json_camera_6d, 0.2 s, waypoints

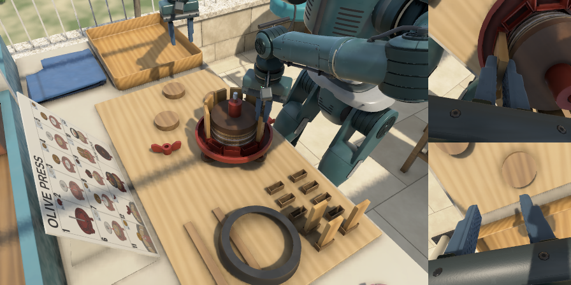R -103 -333 988, 1 70 71, -94 26 -24, 47. L 128 -70 813, 1 70 71, -92 -28 28, 9. Base. Camera 694, -1 -70 -71
{"right": {"position": [-0.103, -0.333, 0.988], "rotation": [0.349, 0.665, -0.661, -0.937, 0.257, -0.237], "gripper": 0.047}, "left": {"position": [0.128, -0.070, 0.813], "rotation": [-0.399, 0.657, -0.640, -0.917, -0.280, 0.284], "gripper": 0.009}, "base": [0.000, 0.000, 0.000]}

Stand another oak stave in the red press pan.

{"right": {"position": [-0.103, -0.333, 0.988], "rotation": [0.349, 0.665, -0.661, -0.937, 0.256, -0.237], "gripper": 0.047}, "left": {"position": [0.128, -0.070, 0.813], "rotation": [-0.399, 0.656, -0.640, -0.917, -0.280, 0.284], "gripper": 0.026}, "base": [0.000, 0.000, 0.000]}
